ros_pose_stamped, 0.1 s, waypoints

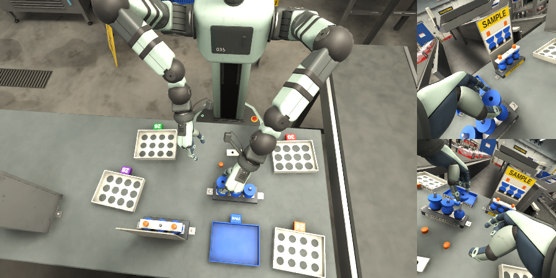R 509 -81 1009, 11 41 -90, 97 -25 1, 36, tips 13 6 104, 13 72 105, 6 37 62, -9 33 55. L 620 8 1013, -8 -42 -91, -99 17 1, 24, tips 13 -12 104, 13 -59 105, 6 -38 53, -8 -36 47. Base. Camera 829 18 1771, -43 -8 -90, -10 99 -4
right_pose: {position: {x: 0.5093, y: -0.0813, z: 1.0092}, orientation: {x: -0.769, y: -0.600, z: -0.175, w: 0.132}}
right_gripper: {position: 0.0360}
right_thumb: {thumb_x: 0.0128, thumb_y: 0.0060, thumb_z: 0.1042}
right_index: {index_x: 0.0129, index_y: 0.0723, index_z: 0.1052}
right_middle: {middle_x: 0.0055, middle_y: 0.0369, middle_z: 0.0618}
right_ring: {ring_x: -0.0086, ring_y: 0.0335, ring_z: 0.0549}
left_pose: {position: {x: 0.6197, y: 0.0083, z: 1.0132}, orientation: {x: 0.630, y: -0.745, z: 0.135, w: 0.171}}
left_gripper: {position: 0.0237}
left_thumb: {thumb_x: 0.0126, thumb_y: -0.0121, thumb_z: 0.1044}
left_index: {index_x: 0.0127, index_y: -0.0587, index_z: 0.1052}
left_middle: {middle_x: 0.0055, middle_y: -0.0381, middle_z: 0.0526}
left_ring: {ring_x: -0.0081, ring_y: -0.0356, ring_z: 0.0469}
base: {forward: 0.0000, left: 0.0000, turn_left: 0.000}

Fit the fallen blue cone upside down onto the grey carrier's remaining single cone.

right_pose: {position: {x: 0.5087, y: -0.0812, z: 1.0094}, orientation: {x: -0.770, y: -0.600, z: -0.176, w: 0.132}}
right_gripper: {position: 0.0365}
right_thumb: {thumb_x: 0.0121, thumb_y: 0.0065, thumb_z: 0.1042}
right_index: {index_x: 0.0120, index_y: 0.0715, index_z: 0.1051}
right_middle: {middle_x: 0.0055, middle_y: 0.0369, middle_z: 0.0619}
right_ring: {ring_x: -0.0086, ring_y: 0.0335, ring_z: 0.0551}
left_pose: {position: {x: 0.6200, y: 0.0080, z: 1.0104}, orientation: {x: 0.631, y: -0.745, z: 0.134, w: 0.169}}
left_gripper: {position: 0.0079}
left_thumb: {thumb_x: 0.0132, thumb_y: -0.0228, thumb_z: 0.1025}
left_index: {index_x: 0.0144, index_y: -0.0479, index_z: 0.1030}
left_middle: {middle_x: 0.0055, middle_y: -0.0381, middle_z: 0.0525}
left_ring: {ring_x: -0.0081, ring_y: -0.0356, ring_z: 0.0468}
base: {forward: -0.0001, left: -0.0001, turn_left: 0.000}
